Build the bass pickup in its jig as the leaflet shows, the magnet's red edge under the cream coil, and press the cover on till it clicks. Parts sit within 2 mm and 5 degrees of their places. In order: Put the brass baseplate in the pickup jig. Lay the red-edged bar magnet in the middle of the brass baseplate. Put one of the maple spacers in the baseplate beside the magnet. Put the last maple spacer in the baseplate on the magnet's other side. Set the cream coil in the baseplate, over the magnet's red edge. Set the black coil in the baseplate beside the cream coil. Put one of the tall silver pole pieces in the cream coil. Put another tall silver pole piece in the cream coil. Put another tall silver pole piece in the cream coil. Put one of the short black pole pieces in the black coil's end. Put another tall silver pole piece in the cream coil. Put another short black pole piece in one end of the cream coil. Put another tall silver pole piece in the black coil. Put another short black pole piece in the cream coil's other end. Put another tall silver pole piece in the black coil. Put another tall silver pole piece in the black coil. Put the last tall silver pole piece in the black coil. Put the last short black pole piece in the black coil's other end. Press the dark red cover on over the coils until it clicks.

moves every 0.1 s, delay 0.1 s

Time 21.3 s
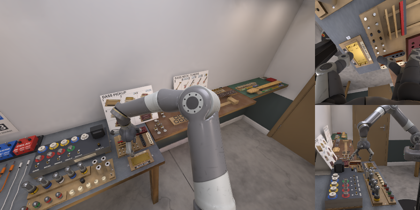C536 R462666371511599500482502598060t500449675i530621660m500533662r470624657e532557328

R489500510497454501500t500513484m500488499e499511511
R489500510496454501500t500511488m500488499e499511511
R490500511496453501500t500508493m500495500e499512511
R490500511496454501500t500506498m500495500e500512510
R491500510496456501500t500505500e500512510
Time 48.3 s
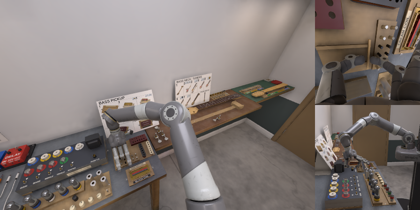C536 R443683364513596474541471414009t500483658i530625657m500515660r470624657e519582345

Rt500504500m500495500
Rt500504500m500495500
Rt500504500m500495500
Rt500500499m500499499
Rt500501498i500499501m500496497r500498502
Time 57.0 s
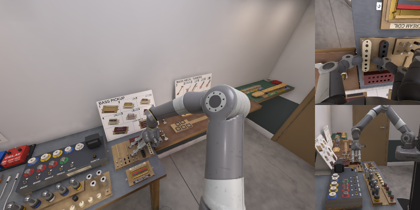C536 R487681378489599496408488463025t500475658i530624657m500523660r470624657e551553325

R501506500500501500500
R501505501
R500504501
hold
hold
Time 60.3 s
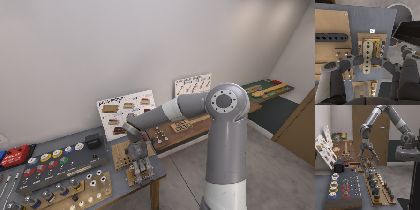C536 R476673344505599491542489410016t500479658i530601674m500518660r470597676e550551321

R500506499
hold
hold
hold
hold
hold
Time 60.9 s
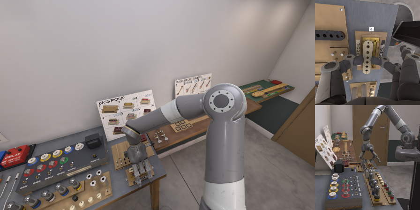C536 R475676343504599490542489410016t500479658i530598675m500518660r470597676e549551323

hold
R500501499501499501500
R500502499502499501500
R500503500
R500503500
R500503500
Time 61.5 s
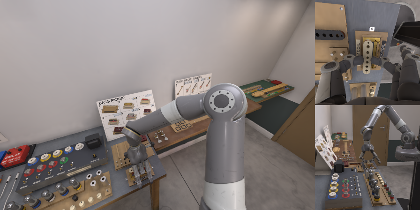C536 R475677342504600492543491410016t500479658i530598675m500518660r470597676e549551322

R500502500
R500502500
R500502500
R500502500
hold
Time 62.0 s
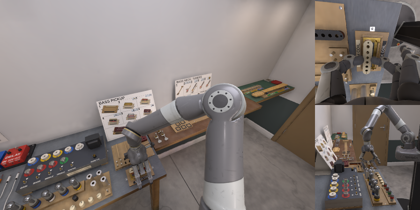C536 R475678342504600492543491410016t500479658i530598675m500518660r470597676e549552323

hold
hold
R500502500501500501500
R500503500
R500502500
hold
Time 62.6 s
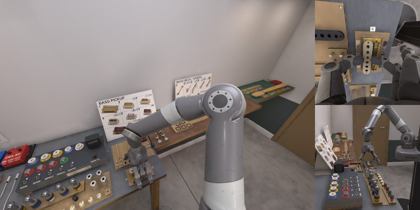C536 R475679342503600493543492410016t500479658i530598675m500518660r470597676e549552323

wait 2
Rt500503499m500496498
R500501500t500501500m500499500
Rt500498500m500502500
R500499501t500497500m500503500
R500494502t500495500m500505500
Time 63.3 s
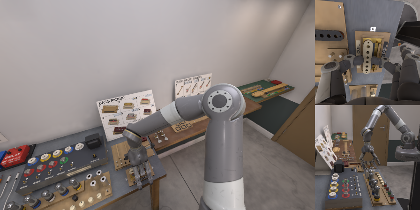C536 R475679343503600493543492410019t500478658i530598675m500520660r470597676e549552323

R501490504500502500500i500513492r500513492
R500491512500510500500i500516490r500517490
R500495521499521501500t500499500i500516490r500516490
R500499525498531502500i500515489r500516489
R501500526498538502500i500511491r500512491
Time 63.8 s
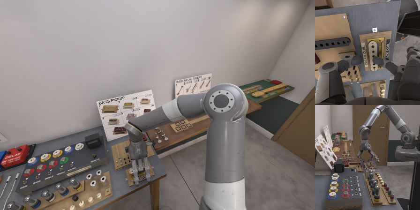C536 R475676349500600491521492403026t500474658i530615665m500524660r470614666e550551322

R500500524498542502500
R500500523498543502500i500504496r500504497
R500500523497542502500e502502502
R500501523496541501500
R501502523496539501500
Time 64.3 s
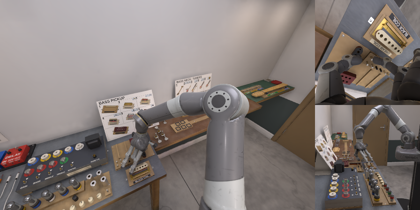C536 R474676364488599490438485423027t500474658i530624657m500524660r470624658e550553324

R500501523497535501500
R500502521498526501500
R500504519498517501500
R500506513499508500500
R500507506
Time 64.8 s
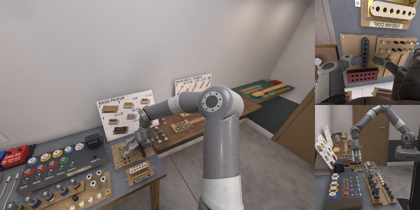C536 R474678375483598492411481458027t500474658i530624657m500524660r470624657e548555327

R500505501
hold
hold
hold
hold
R500503500
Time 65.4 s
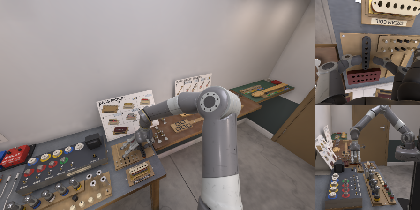C536 R474680375484598492411482458027t500474658i530624657m500524660r470624657e548556328

R500506500
R500507500501500500500
R500507500
R500505499
R500504500
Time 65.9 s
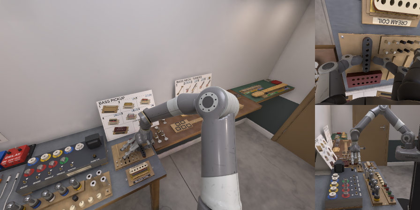C536 R474683375484598493411482458027t500474658i530624657m500524660r470624657e547557329

hold
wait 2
Rt500505500m500495500
hold
Rt500505500m500495500
Rt500504500m500495500
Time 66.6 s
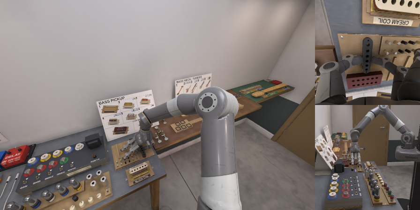C536 R474684375484598493411482458019t500477658i530624657m500520660r470624657e547557329

Rt500499499m500498499
Rt500500498i500498502m500495497r500497502
Rt500501498i500495504r500493506
Rt500503499i500494505m500495498r500492506
R501497500t500504499i500493506m500495498r500492506
R500492500i500493505m500494498r500492506
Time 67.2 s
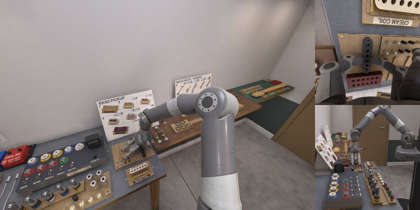C536 R474684375483598493411482458017t500477657i530620660m500518660r470619662e547557329

R500485498500503501500t500505498i500492506m500493497r500492505
R500478496500509500500i500492505m500492497r500492505
R501477488500518500500i500492505r500492505
R501483478499528500500i500492505m500491496r500492505
R502490472499535500500i500492505r500492505
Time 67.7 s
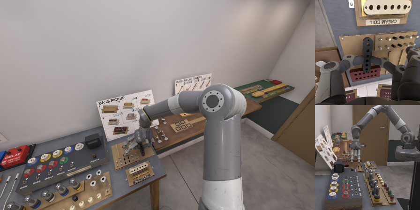C536 R475674371482598497404482477017t500478658i530608669m500518661r470605671e547547318

R502496470499537500500i500492504r500491504
R502499471499537499500i500492504r500494503
R501500472499538499500i500493504r500496502
R501500472500538499500
R501499471500537499500
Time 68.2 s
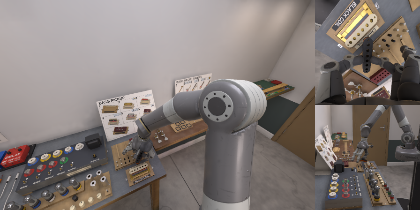C536 R476672355485598508414482547017t500478658i530597675m500518661r470596676e536535297

R501499471499534499500
R501500472499531499500
R501502473500525500500
R501504475500515500500
R501506481500508499500
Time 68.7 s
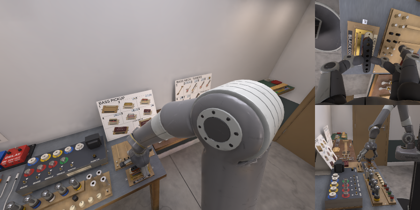C536 R476673340492599515453483587017t500478658i530595677m500518661r470595676e530531284

R500509492
R500508498
R500504499
hold
hold
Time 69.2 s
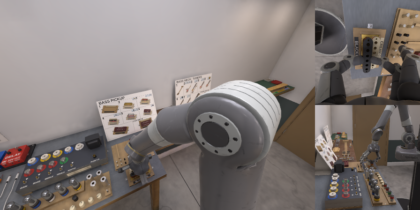C536 R476676336493599515457483589017t500478658i530595677m500518661r470595676e529532285

hold
hold
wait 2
R501501500501501501500
R501502500502501502500
R500503500
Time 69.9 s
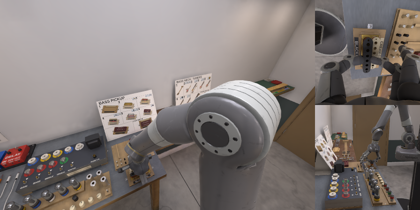C536 R477676336493598516457483589017t500478658i530595677m500518661r470595676e529532284

R500503500
R500503500
R501502500
R500502500
R500502500
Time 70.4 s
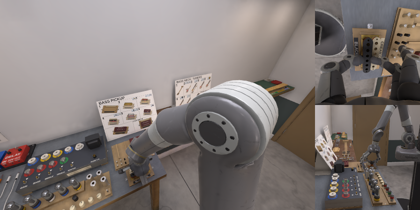C536 R477678337492598517458481589017t500478658i530595677m500518661r470595676e528532286

R500502500
hold
hold
hold
R500501500501500500500
R500502500502499500500
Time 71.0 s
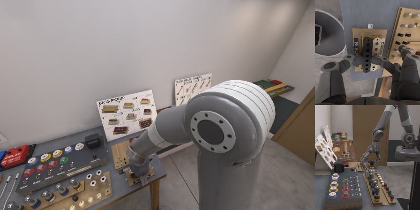C536 R476679336492598517458481589017t500478658i530595677m500518661r470595676e528532286

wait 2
R500500500
hold
Rt500504498m500493496
R500501500t500501500m500498499
Rt500499500m500501500
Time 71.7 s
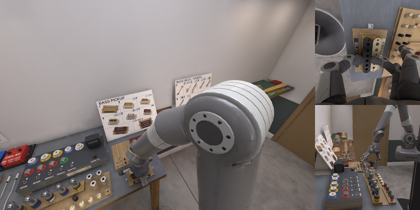C536 R476679336492598519457480588017t500478658i530595677m500518661r470595676e527532286

Rt500498500m500502500
R500499500t500496500m500504500
R500494501t500495500m500505500
R499490503500502500500t500498500i500512493m500505500r500512494
R497491512498508500500i500517491m500503500r500519490
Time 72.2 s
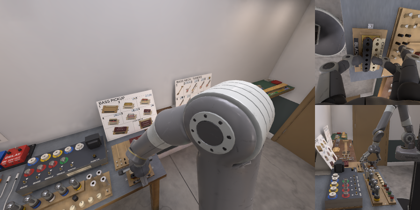C536 R476678337492598519457479588025t500474658i530595676m500522661r470595676e528532284

R493493521496516501500i500523486r500522486
R491496527494525501500i500516489r500517488
R490497529492530500500i500510492
R490498529492530500500i500505496r500506494e492513531
R490499527493527499500r500504497e492513528
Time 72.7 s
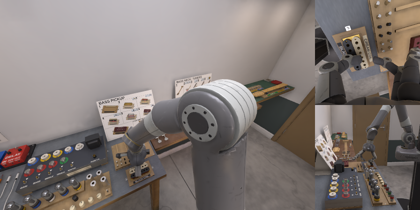C536 R473675348497599512492488599027t500474658i530618663m500524661r470621661e525535294

R492500523495520499500i500505496e492512523
R493501519497512499500i500503497
R496504513499506499500i500502498
R498506506i500503497
R499504501
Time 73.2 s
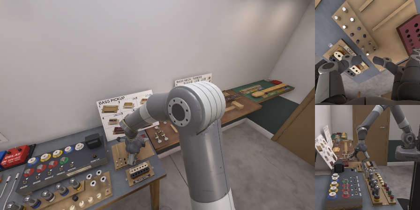C536 R469675359501600503525497597027t500474658i530622660m500524661r470625657e521541305

hold
hold
hold
hold
R500503500t500505500i500503497m500494500
R500506500
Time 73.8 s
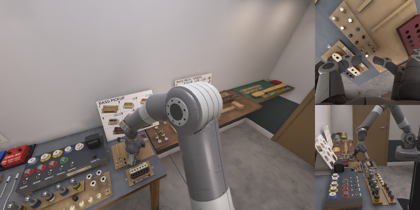C536 R468677360501600504525496597027t500474658i530622659m500524661r470625657e521542306

R501506500500500501500m500494500
R501506500t500504500i500503497m500497499
R500505500t500498500
R500504500t500500499i500502498m500496498r500498502
R500502500t500502500i500504497m500499500r500500499
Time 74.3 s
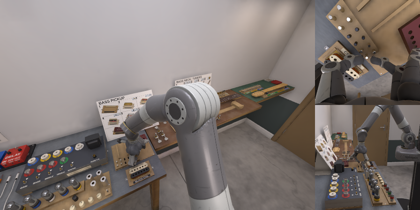C536 R468680360500600504525496597016t500478658i530621660m500517660r470624657e520543308

Rt500502499i500503497m500498499r500499500
Rt500502500i500504497m500501501r500501499
hold
Rt500504500m500497501
Rt500505500m500495500
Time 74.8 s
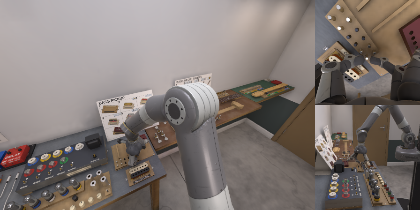C536 R468680360500600504525496597012t500481658i530624657m500516660r470625657e520543308

Rt500505500m500495500
Rt500504500m500495500
Rt500504500m500495500
Rt500504500
Rt500500499m500499499
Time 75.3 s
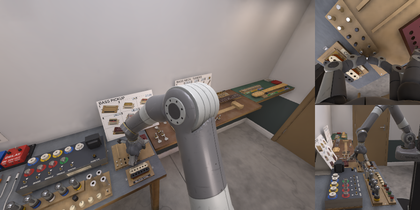C536 R468680360500600504525496597000t500486658i530624658m500510661r470625657e520543308

Rt500501498i500499501m500496497r500497503
R500500500t500502498i500494505m500494496r500493506
R500496500t500503498i500490508r500493506
R500491500t500504498m500494497r500492506
R501487499i500492506r500492506
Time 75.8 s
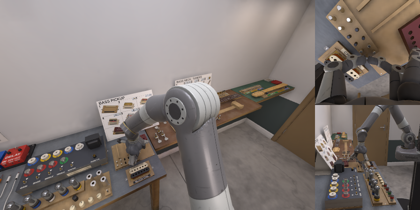C536 R468678360500600504525496597000t500485658i530615665m500509660r470617663e521542307

R502485497i500492505r500492506
R506484485i500492505r500492505
R512485471i500492505r500492505
R514488467500500499500i500492505r500493504
R513494470i500493504r500492504
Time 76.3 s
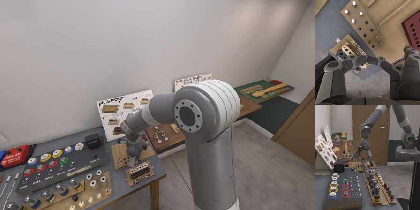C536 R473670350500600504525496597000t500486658i530604672m500509660r470605671e525536295

R509499479
R506500488r500494503
R503500495i500498501r500494503
hold
hold
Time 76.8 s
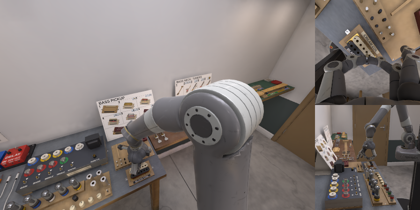C536 R476670343501600504525496597000t500486658i530599675m500509660r470596676e527533290

hold
hold
R500504500498500500500
R500507501496500500500
R500507502
R500506501
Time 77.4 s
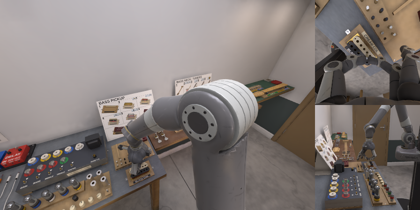C536 R476672343501600500525500597000t500486658i530598675m500509660r470595676e526535293

R500504499
R500503500
R500503500
R500503500
hold
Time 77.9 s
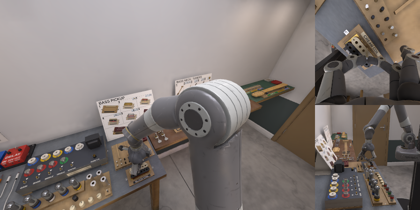C536 R476674343501600500525500597000t500486658i530598675m500509660r470595676e525535295

hold
hold
R500503500
R500506500
R500507500
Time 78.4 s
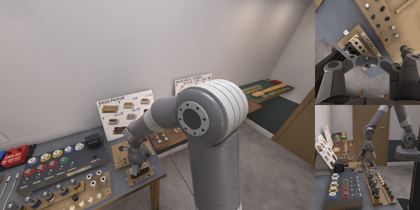C536 R476676343501600500525500597000t500486658i530598675m500509660r470595676e525536296

R500506500
R500504499
hold
hold
hold
hold
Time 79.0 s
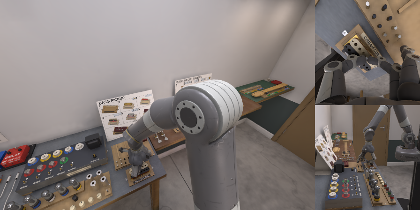C536 R476678343501600500525500597000t500486658i530598675m500509660r470595676e524536297

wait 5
Rt500503498i500499500m500496498
R500501501t500501500i500499500m500499500
Rt500499500i500501500m500501500
R500499500t500497500i500501500m500503500
R499493502t500496500m500504500
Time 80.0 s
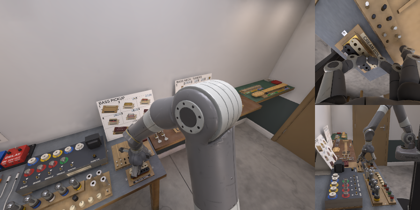C536 R476678343501600500525500597001t500485658i530598675m500509660r470595676e524537297

R498490506500498500500t500496500i500511493m500507500r500514493
R493493517500490500500i500515491r500517491
R487498528501481501500i500516490r500521487
R484502534501475501500i500514490r500517488
R484504535502473501500i500509492r500510492
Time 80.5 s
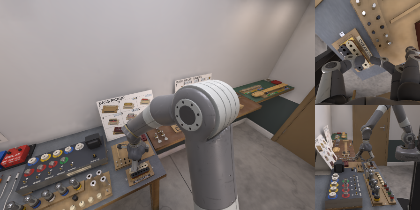C536 R471675352500600501505499600012t500481658i530615665m500517660r470614666e524540303

R487506531502477500500i500506495r500507494
R489507524502484500500i500505496r500505496
R493509514502492501500
R498510505501498501500i500504496
R500506501
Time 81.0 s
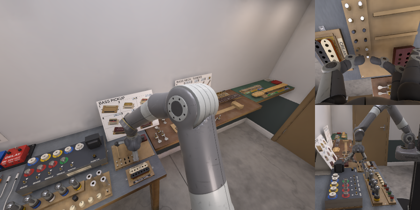C536 R466679365499600503473497596013t500481658i530622660m500517660r470624658e522546313

Ri500504497
Ri500505496
Ri500503497
hold
Ri500501499
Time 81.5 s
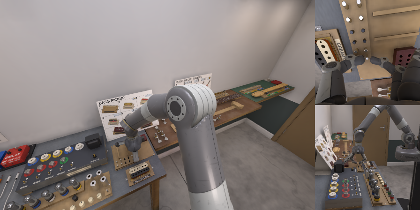C536 R465680365499600504474496596013t500481658i530624658m500517660r470625657e521546314

Rt500504500i500502498m500496500
Rt500505500m500495500
Rt500505500m500495500
Rt500504500m500495500
Rt500504500m500495500
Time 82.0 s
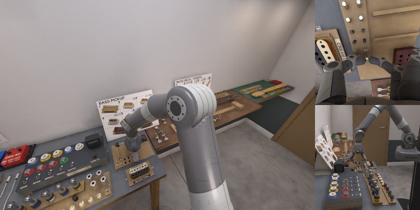C536 R465680365499600504474496596004t500485658i530622660m500512660r470625657e521546313

Rt500504500m500495500
Rt500500499m500498498r500499501
Rt500501497i500499500m500495496r500496504
Ri500496503r500493506
R500500500t500504498i500494505m500494497r500491507
